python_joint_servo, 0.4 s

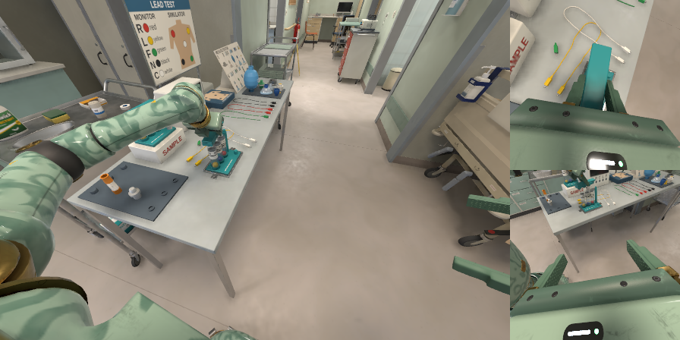R joints 25 44 18 136 -111 100 -61, 416 -215 257, 36 82 -45, 93 -32 17, 110. L joints 74 61 -55 105 75 -94 -98, 623 383 160, 61 18 -77, 26 -97 -1, 35. Torso joints 237. Base. Camera 186 32 494, 66 28 -70, 39 -92 0
right.servo_j([0.435, 0.775, 0.307, 2.365, -1.936, 1.745, -1.060])
right.gripper.move(0.110)
left.servo_j([1.284, 1.061, -0.960, 1.836, 1.311, -1.645, -1.716])
left.gripper.move(0.035)
torso.move(0.237)
base.move(0.000, 0.000, 0.000)

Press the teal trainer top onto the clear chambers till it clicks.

left.servo_j([1.269, 0.999, -0.956, 1.761, 1.292, -1.519, -1.925])
left.gripper.move(0.000)
